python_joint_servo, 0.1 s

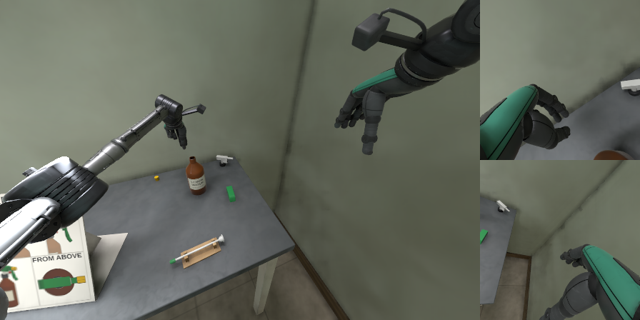R joints -8 130 34 119 105 -60 52, 443 -211 1254, 0 0 -100, 100 0 0, 96, tips 15 -12 123, 21 106 124, 4 106 125, -13 107 122, -28 104 102. L joints 76 26 -54 50 35 -73 43, 709 293 1058, 0 -1 -100, -90 -43 0, 13, tips 15 -33 125, 25 -61 127, 7 -60 126, -9 -41 63, -21 -40 56. Torso joints 339. Base. Camera 108 6 1413, 82 6 -58, 7 -100 0
right.servo_j([-0.145, 2.267, 0.587, 2.074, 1.826, -1.051, 0.903])
right.gripper.move(0.096)
right.move_thumb(0.015, -0.012, 0.123)
right.move_index(0.021, 0.106, 0.124)
right.move_middle(0.004, 0.106, 0.125)
right.move_ring(-0.013, 0.107, 0.122)
right.move_little(-0.028, 0.104, 0.102)
left.servo_j([1.333, 0.453, -0.939, 0.867, 0.618, -1.282, 0.749])
left.gripper.move(0.013)
left.move_thumb(0.015, -0.033, 0.125)
left.move_index(0.025, -0.061, 0.127)
left.move_middle(0.007, -0.060, 0.126)
left.move_ring(-0.009, -0.041, 0.063)
left.move_little(-0.021, -0.040, 0.056)
torso.move(0.339)
base.move(0.000, 0.000, 0.000)

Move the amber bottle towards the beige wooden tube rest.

right.servo_j([-0.145, 2.266, 0.585, 2.075, 1.824, -1.049, 0.904])
left.servo_j([1.411, 0.428, -0.984, 0.876, 0.604, -1.423, 0.874])
left.gripper.move(0.045)
left.move_thumb(0.015, -0.016, 0.124)
left.move_index(0.024, -0.077, 0.125)
left.move_middle(0.006, -0.076, 0.125)
left.move_ring(-0.009, -0.040, 0.065)
left.move_little(-0.021, -0.040, 0.058)
